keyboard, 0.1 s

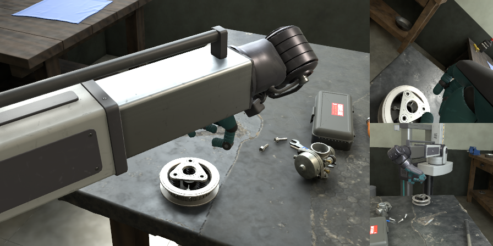R 39 455 635, -6 100 3, -89 -7 45, 15, tips 17 24 104, 17 72 105, 6 36 87, -9 31 78, -18 32 70. Camera 573, 1 55 84, 100 -1 0

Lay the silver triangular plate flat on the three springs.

> r3
